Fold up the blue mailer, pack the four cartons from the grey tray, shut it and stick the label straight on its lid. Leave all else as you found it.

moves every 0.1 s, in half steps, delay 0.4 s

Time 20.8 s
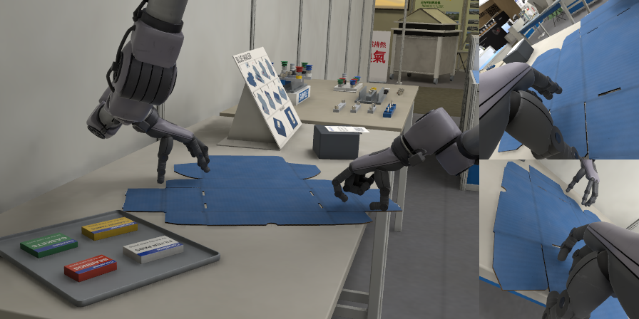C514 R564604571484598507410482540028t516517608i524576609m505544574r489540566l473537560e623521500 L470599607516598508412518456095t515508624i525399626m505398625r484398622l461401604e461533525

R487500508t500502500 L510502495
R492500519500496500500 L504502498500496500500t502498501
R498500532502492501500 L499500502500492500500
R501500542502490501500t499505499 L499500504501490498500t503496501
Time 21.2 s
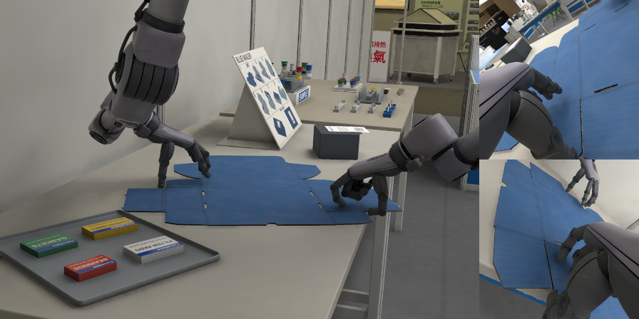C514 R563606572484598507410483540029t516515609i524576609m505544574r489540566l473537560e621522500 L471601607516598508412517456096t514510624i525399626m505398625r484398622l461401604e462534525

R502500544501490503500t498506498 L498500506501490498500
R503500543501492503500t497506498 L497500505500490500500t503496501
R502498544502490501500t496507498 L497500505500490500500
R499498545502490501500t496507498 L499500504501490498500t503496501
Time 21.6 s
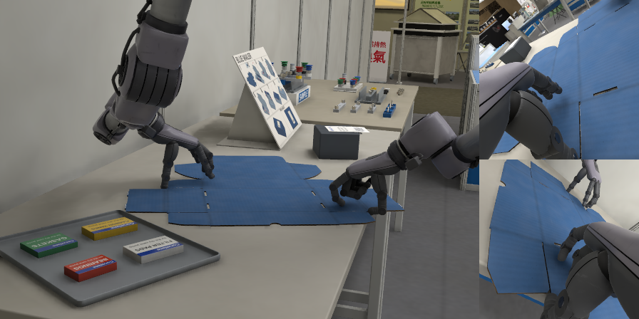C514 R564606574485599506409483537031t517513609i524576609m505544574r489540566l473537560e622523503 L473602606515599508413517454096t514510623i525399626m505398625r484398622l461401604e463534523

R498496547502490501500t496508498 L498500506501490498500t503496501
R496496546502490501500 L497500505501490498500
R494496546502490501500t495509497 L498500506501490498500t502496501
R493496548502490501500t495510497 L497502505501490498500
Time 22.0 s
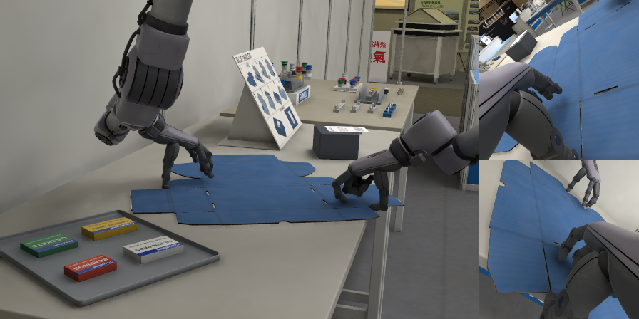C514 R566607581484599505406483530031t518514609i524576609m505544574r489540566l473537560e625526512 L473601607514599509417516447096t515510624i525399626m505398625r484398622l461401604e463535521

R492496549501490503500 L496502507501490498500t501496501
R489494553502490504500t495511496 L495502508500490500500t502495501
R487494553503490502500t494512495 L496500507501490498500t502495501
R484494554503490502500t493513495 L496500507503490499500
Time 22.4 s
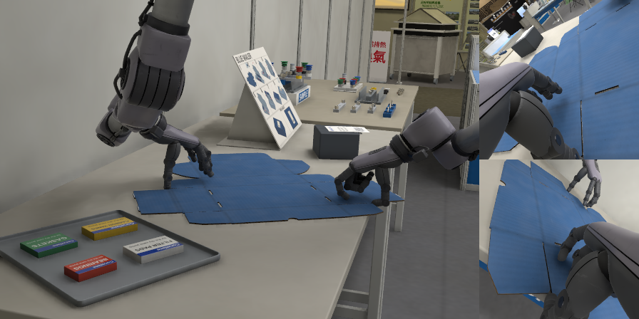C514 R568607588484599503404484524031t517513609i524576609m505544574r489540566l473537560e626528520 L473601607514599510421517442095t516509624i525399626m505398625r484398622l461401604e464535520

R480492552503490502500t493514494 L493500507503492499500
R478492545t494509497i500499500
Rt496508498i500495499m500500499r500500499l500500498 L492500509501498498500
Rt496512498i499492498m500500497r500500497l500500497
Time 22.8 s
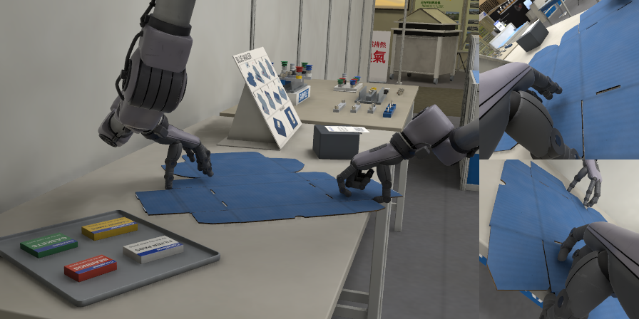C514 R570607595484599502403484517032t518513610i524576609m505544574r489540566l473537560e626530528 L473601608513599510425517436095t515509624i525399626m505398625r484398622l461401604e465535518

Rt495515497i499491497
R480494520502498504500t493509496i501504501m500500501r500500501l500500501
R482496517t492510495 L495500504t500496501
R503496499502500504500t491511495 L498498499503502499500
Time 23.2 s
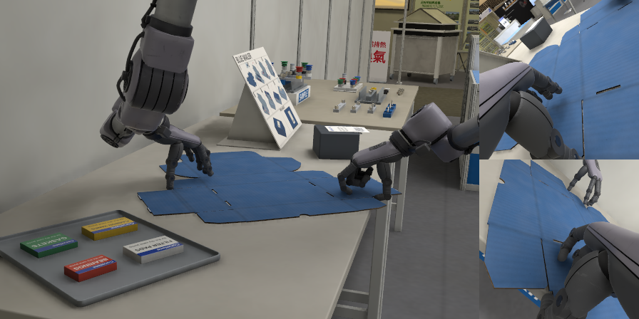C514 R571607599484599501402484514033t520512611i524576609m505544574r489540566l473537560e626531532 L474601608512599511427517434095t515508624i525399626m505398625r484398622l461401604e465535517

R525494483503504502500t490513494 L500496493503504499500
R525486483t492511494 L499490494
R517476489t497505497 L495480497t499502500
R507454497t502497502 L494456501t499503500
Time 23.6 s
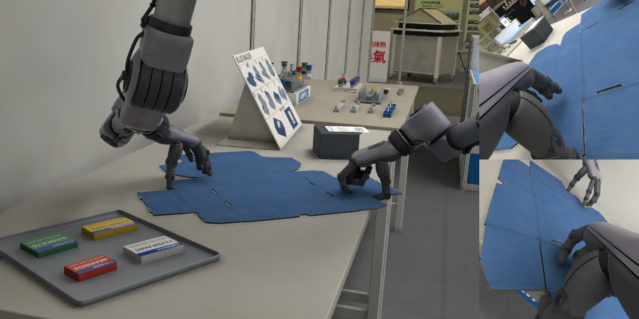C514 R570607600484599501402484514034t522509611i523573609m505544573r489540565l473537559e626531533 L473601608512599511427516433095t516508624i525399626m505398625r484398622l461401604e465535517

R496438495t503494503 L502436501500502500500t499503500
R468460469499508497500t503495503 L537460491497508505500t500502500
R437492439498518496500 L578492479493516507500t500501500
R423510424496524495500 L597510473492518509500
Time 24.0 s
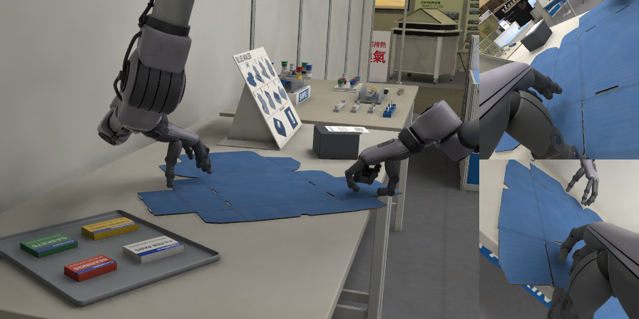C514 R575604597483599503403483515022t512523605i524576609m505544574r489540566l473537559e632528529 L473599607513599512426517435091t516505625i525399626m505398625r484398622l461401604e465536515

R422510425497524493500 L597510475493518510500
R420508429499522494500 L596510477495518508500
R421510427498522496500 L595512476495518508500
R421510424496522495500 L589522477493516507500
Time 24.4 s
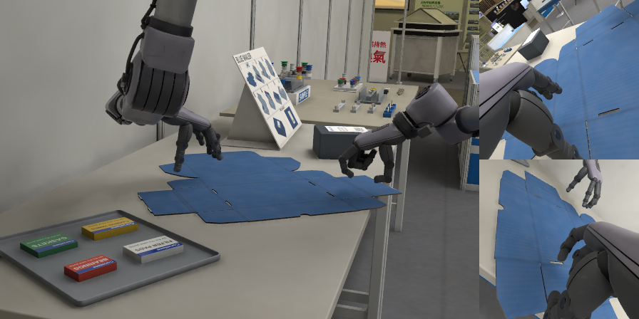C514 R570596592485599503403484519027t515517608i524576609m505544574r489540566l473537559e632526520 L478591606511599510423514438095t515509624i525399626m505398625r484398622l461401604e469537512

R426508430497520493500 L576534483493514507500
R453504459498512496500 L543544490
R486500488500504500500 L511544498
L502538504
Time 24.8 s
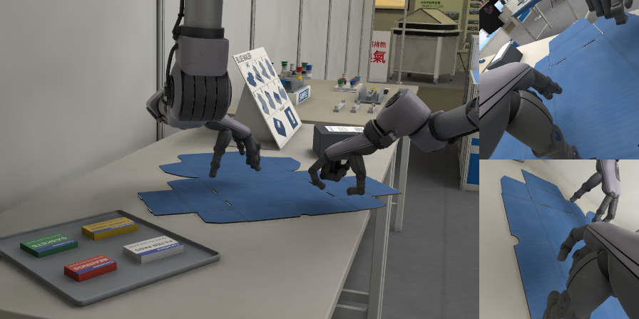C514 R551598574491599504408490539027t515517608i524576609m505544574r489540566l473537559e613524500 L502594600503600503414504450095t515509624i525399626m505398625r484398622l461401604e487538511

L500528500
R500502500 L497528498i500498499m500498501
hold
Lt500497501i500497499m500497502
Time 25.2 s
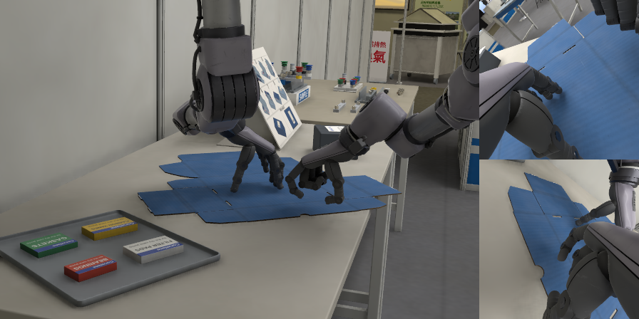C514 R541599564494600504413493548027t515517608i524576609m505544574r489540566l473537559e597519488 L512603597500600500411500455095t515509624i525399626m505398625r484398622l461401604e496538513

Lt499497501m500496503
R500502500 Lt499496501i500496498
R501520503 Li500496498m500495503
R501538503500498500500 Li501495497
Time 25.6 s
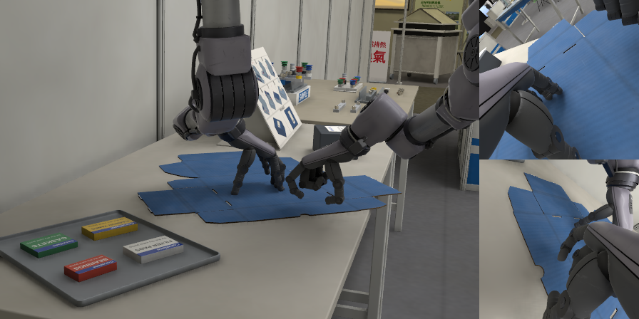C514 R541600564494600503413493548027t515517608i524576609m505544574r489540566l473537559e597519489 L513603598502600501410502456095t516511623i525401626m505400624r484398622l461401604e495538513

R502536501 Lt499496501i501495497m500494502
R501524503 Li501494496
R493510517 L498528492t498495501i501493496
R489502531502500501500 L499528490i500498499m500493502
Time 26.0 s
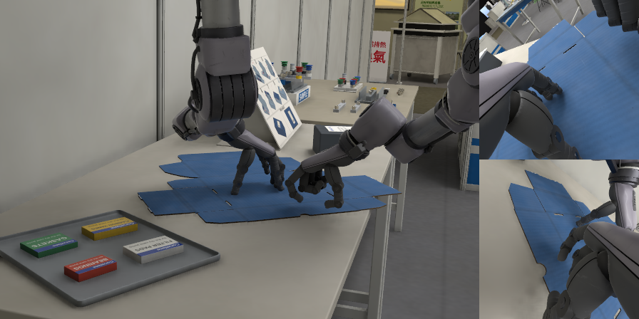C514 R541603564494600504412493548027t515517608i524576609m505544574r489540566l473537559e597519490 L513603598502600502410503456095t516510624i525400626m505400625r484398622l461401604e495538513

R491496525507500514500t500499501i500501501 L500528488i500501501m500493502
R496490514516500527500 L502528487i500504503
R498486511520500532500t495503500 Lt500495502
R499482509519500534500t494505499
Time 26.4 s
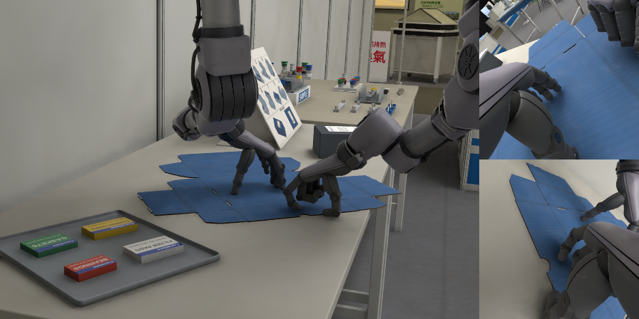C514 R540607566494600503412493547028t517516608i524575609m505544574r489540566l473537559e596522493 L513603598502600502411503455096t515510624i526395623m505398625r484398622l461401604e495538513

R501478510520500532500t493506498 Lt501495501m500494501
R500474512517502528500t493508497 Lt502495501
R497470515512502518500t492509497
R495468518t492510496
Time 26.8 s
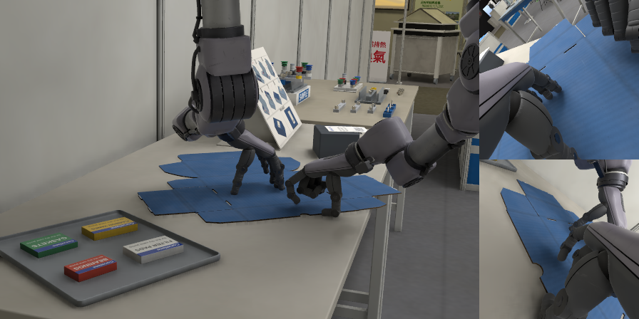C514 R539604568475596512415473546033t519512610i524576610m505544574r489540566l473537559e597522493 L513603597502600503411503454096t513509624i526397625m505398626r484398622l461401604e495538512

R493464522t492510496 Lt503495501
R493468517t499504499 Lm500498501
R497472512498498496500t503497501 L502528489495502504500t503495501m500499501
R495476518495500492500t504496502 Lt503495501m500500501
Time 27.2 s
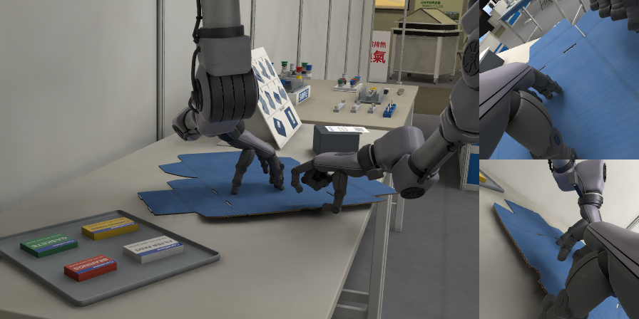C514 R539599568461590520422456544032t517513610i524576610m505544574r489540566l473537559e597520491 L512603597502600503411503454096t513508624i526398626m505396626r484398622l461401604e495538512

R500480526495500490500 L501528491t503496501
R504484531493500488500 L501528491m500501501
R506488538492500487500t501499500 Lm500502501
R508494543493498488500 L500528493m500502501
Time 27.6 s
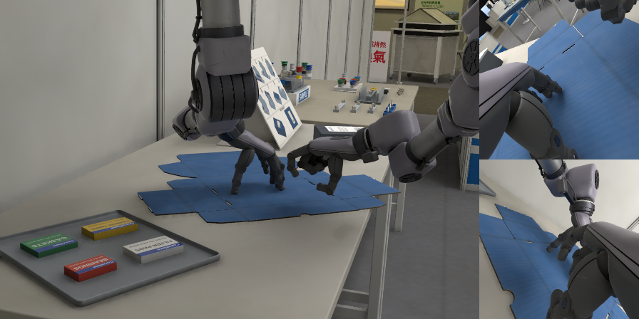C514 R537592573462590520420457543025t513519608i524576610m505544574r489540566l473537559e597520490 L512603598501600502411502455096t514509623i526398626m505394625r484398622l461401604e496538512

R512502551498500496500 Lm500503502
R514508562501500503500 L499526494
R513512564501500506500 Lm500503502
R513514564504500505500 Lm500504502
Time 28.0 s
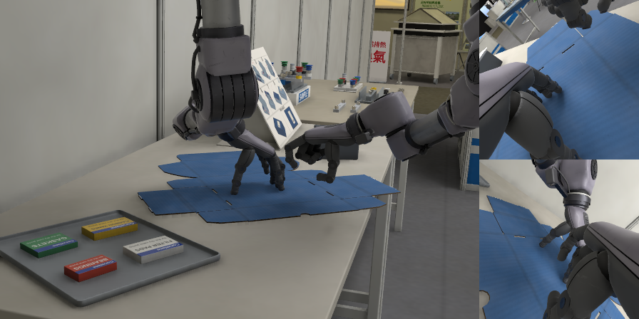C514 R538589580471594516417467545028t515517608i524576610m505544574r489540566l473537559e601523495 L513603598501600502410502456096t515510623i526398626m505395625r484398622l461401604e496538512

R513524561504500505500 L497526493
R511530553502500504500
R506522530 Lm500505502
Lm500505503
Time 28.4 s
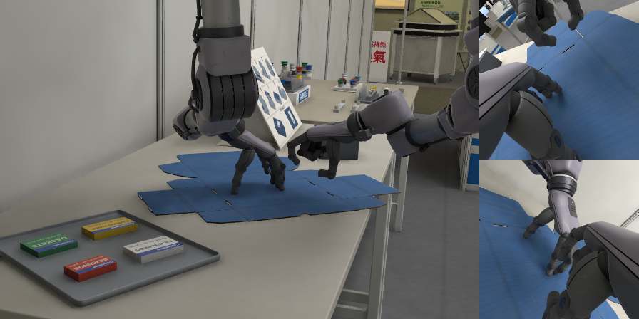C514 R540591594469594516417465545028t516517608i524576610m505544574r489540566l473537559e605530507 L513603598502600502410502456096t516510623i526398626m505395624r484398622l461401604e495538513

Lt501494501
R501500498 Li500499499m500506503
R501492498
R502454497 Lt500494501m500507503
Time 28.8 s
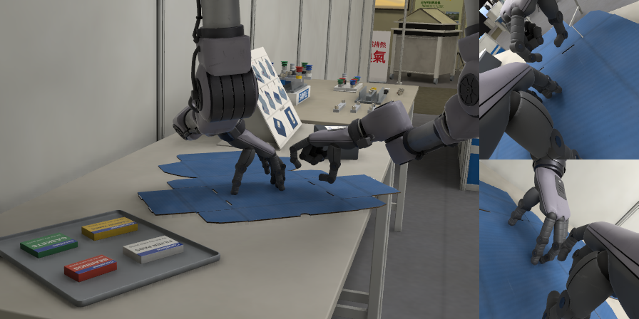C514 R542596603467593517418463544028t516517608i524576610m505544574r489540566l473537559e606534518 L513603598502600502410502456096t516511623i526398626m505396624r484398622l461401604e495538513

R500422488
R499440454497500491500 L499528494i500500501m500508503
R497480421492500483500 Lm500509503
R495508401489500481500
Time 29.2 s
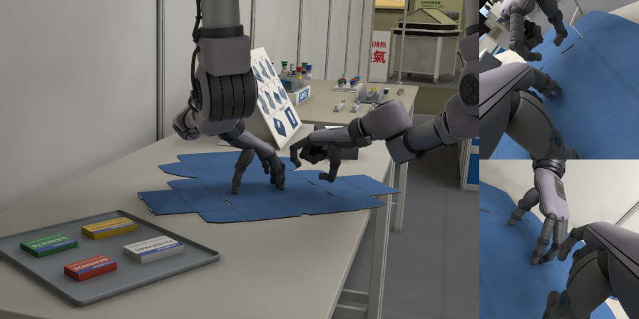C514 R542595603467593517418463544028t516517608i524576610m505544574r489540566l473537559e606534518 L513603598502600502410502456096t516510623i526398625m505395625r484398622l461401604e495538513

R495524401486500481500 Lt499494501
R495530401487500480500 Lm500510503
R495536401489498481500
R495552423491498485500
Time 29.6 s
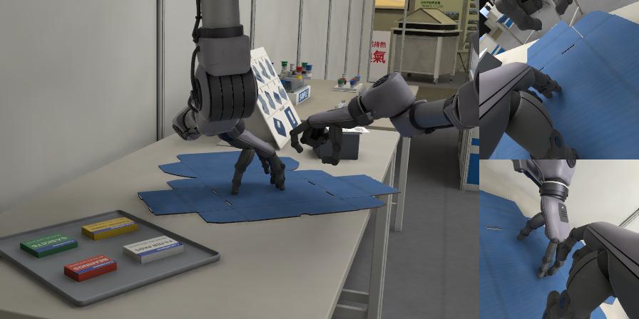C514 R541584591476596514415472545028t516517608i524576610m505544574r489540566l473537559e609529508 L513603598502600502410503456096t516510623i526397625m505395625r484398622l461401604e495538513

R496566447493500488500 Lm500511502
R499546473496500495500
R501516491
Lt499494501m500512503
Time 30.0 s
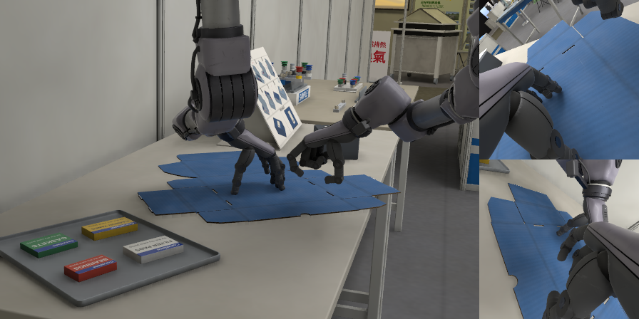C514 R541590572489599507413487547028t516517608i524576610m505544574r489540566l473537559e601521491 L513603598502600502410503456096t515510623i526398625m505395625r484398622l461401604e495538513

hold
R502504501 Lm500512503
R502520504
R502536504501500503500 Lm500513503
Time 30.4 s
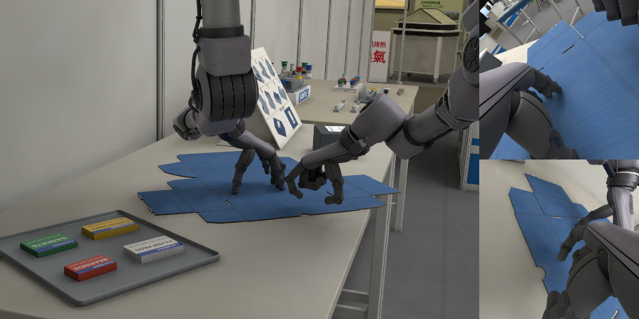C514 R540600564494600503412493547028t516517608i524576610m505544574r489540566l473537559e597519489 L513603598502600502410503456096t515510623i526398625m505396625r484398622l461401604e495538513

R501536503
R499524504
R495510516 L497528491t498494501
R491504525 L498528489m500514502
R492502519
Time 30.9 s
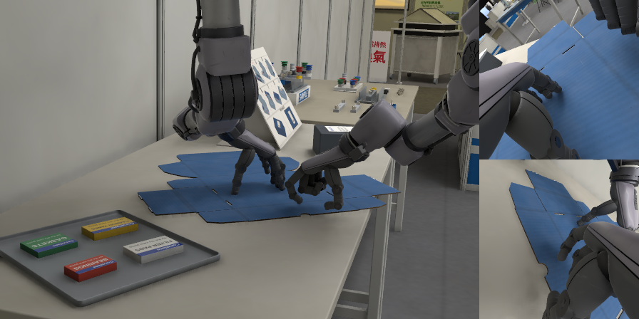C514 R541604565493600504412492547028t516517608i524576610m505544574r489540566l473537559e597521491 L513603598502600502410503456096t515510623i526398625m505396625r484398622l461401604e495538513

hold
Rt496502501
R495504508503498502500t495503500 Lt500493501
Rt494503500 Lm500514503
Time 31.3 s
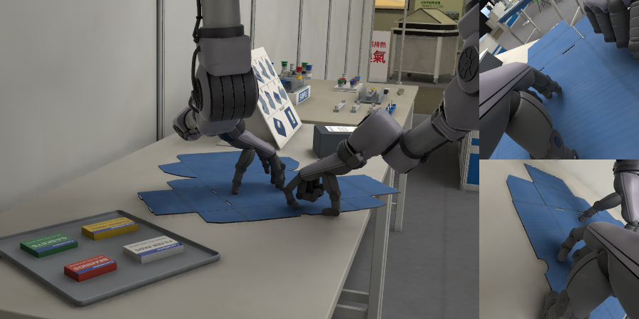C514 R540607567493600503412492547029t518516608i524576610m505544574r489540566l473537559e597523495 L513603598502600502410503456096t515511623i526398625m505396625r484398622l461401604e495538513

Rt493504500
R495502508502500504500t493505500
R496500509508500513500t493505500 L498528489t501494501
R496496509515498524500t493506500 L499528487m500516502
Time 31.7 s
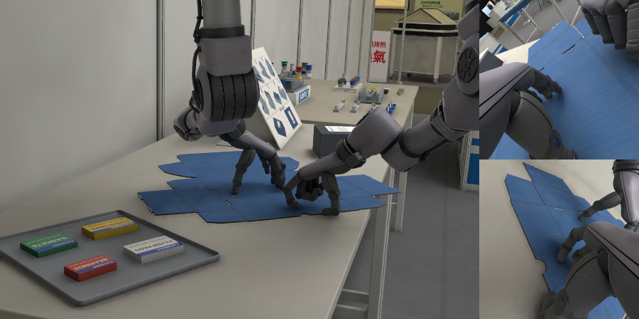C514 R540607568493600503412492547031t519514608i524576610m505544574r489540566l473537559e597523495 L513603598502600502411503455096t514511623i526398625m505397625r484398622l461401604e496538513

R498494511518498531500
R498496513518500531500t493508499
R498494513520500532500t492509499
R497494515521500530500t492509499 Lt502494501
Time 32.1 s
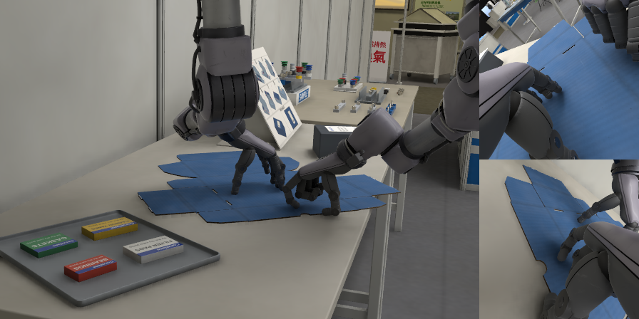C514 R539606568489599505412488547031t518514609i524576610m505544574r489540566l473537559e597523494 L513603598502600503411503455096t514510623i526398625m505396625r484398622l461401604e496538512

R495498516516500520500t492510499 Lm500516502
hold
R492504516t491512497 Lt503494501m500517502
hold
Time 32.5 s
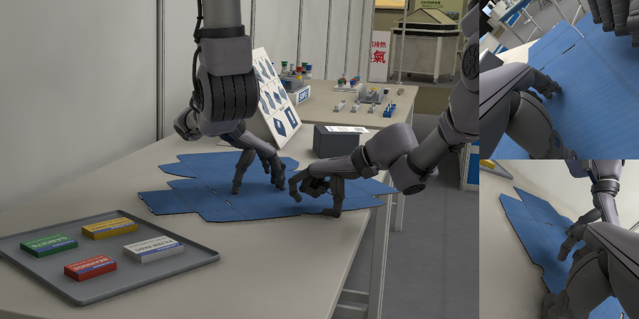C514 R540604568468594515418465544031t517514609i524576610m505544574r489540566l473537559e597522493 L513603598502600503411503455096t514511623i526398625m505397625r484398622l461401604e496538512

R493504517506498506500t491513497
R493500517506498509500t492513496
R493494517510496511500t493514496 L498528484t503494501m500517502
R493490514510496511500
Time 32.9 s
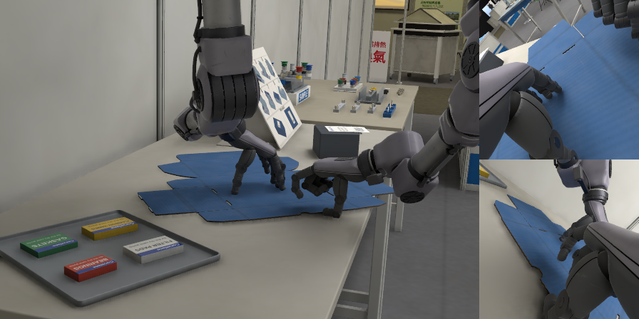C514 R540603568462591519421458544032t517513610i524576610m505544574r489540566l473537559e597521492 L513603598502600503411503455096t514510623i526398625m505397625r484398622l461401604e496538512

R491486513 Lt504495501
R499486497502498504500t504495502 L499528483
R502482497t506491503 Lm500512503
R501480498t506491502
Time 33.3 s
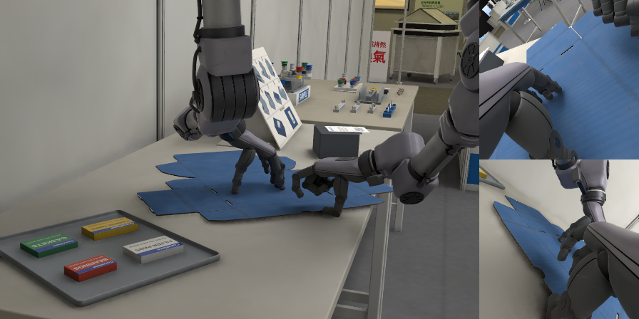C514 R540603568461590520422456544030t513515609i524576610m505544574r489540566l473537559e597522492 L513603598501600503411503455096t514510623i526398625m505398625r484398622l461401604e496538512

R500480500498500499500 Lm500511503
R499478502498500496500
R497476505498500496500 L498528484m500510502
R492476512495500492500 Lm500509502
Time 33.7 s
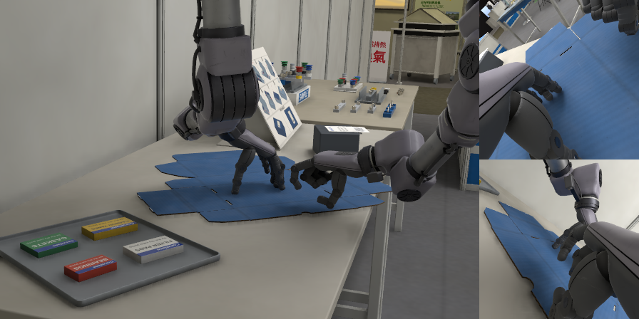C514 R538599571457587523423451541023t512522608i524576610m505544574r489540566l473537559e597522492 L513603598502600503411503455095t515509623i526398625m505401625r484398622l461401604e496538512

R492478519493500488500 Lm500508502
R497480527493500488500 L499528487
R505486529493500488500 Lm500507502
R506490535492500487500 L498528489t503496501
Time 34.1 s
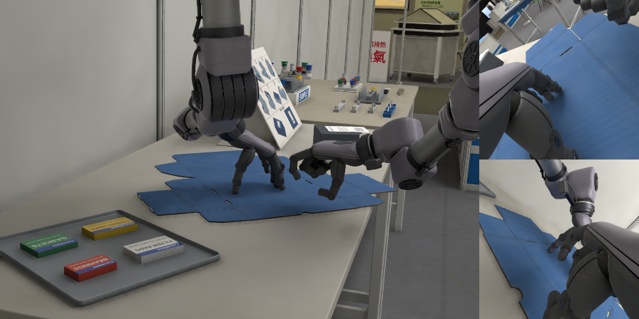C514 R538594572458588523422453541027t515517608i524576610m505544574r489540566l473537559e598520491 L513603598502600503410503456095t515509623i526398625m505401626r484398622l461401604e496538512

R506496542493500488500 Lm500506502
R509502552 L497528491
R514508559499500502500 Lm500505502
R513512564501500506500 Lm500504502
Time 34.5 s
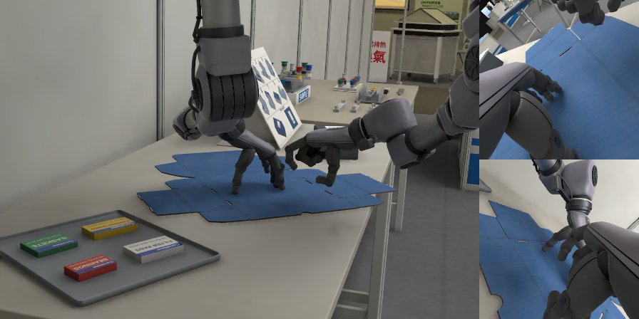C514 R537590578467593518418462543027t515517608i524576610m505544574r489540566l473537559e600522494 L513603598502600503410503456095t515509623i526398625m505400626r484398622l461401604e496538513

R512516565503500507500 Lm500503502
R511524560504500505500
R511530548505500503500 Lt502495501m500502502
R506522528 Lm500501502
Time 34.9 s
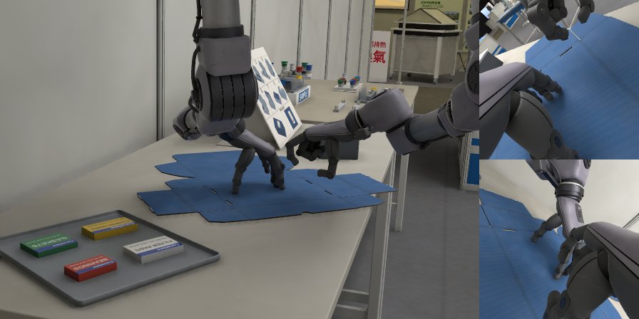C514 R539590589471595515417467545027t515517608i524576610m505544574r489540566l473537559e605528505 L513603598502600502410503456095t516509623i526398625m505401626r484398622l461401604e495538513

R503508507500500500500 Lm500501502
R501502498 Lm500500502
hold
R502494497 Lt501496501m500500502
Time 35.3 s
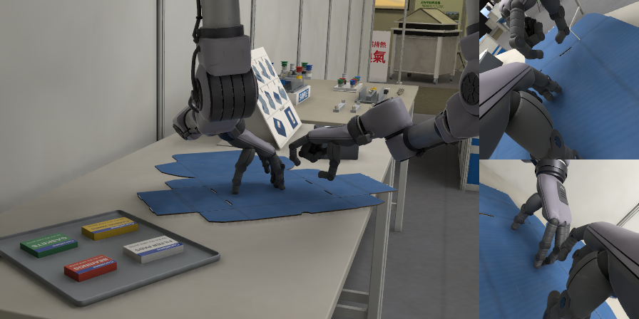C514 R541595603467593517418463543027t515517608i524576610m505544574r489540566l473537559e606533518 L513603598502600502410503456095t516509623i526398625m505401625r484398622l461401604e495538513

R504460491 L500520493
R510432478 L501512496m500499502
R523450450499498497500 L501510496
R536484423498498496500
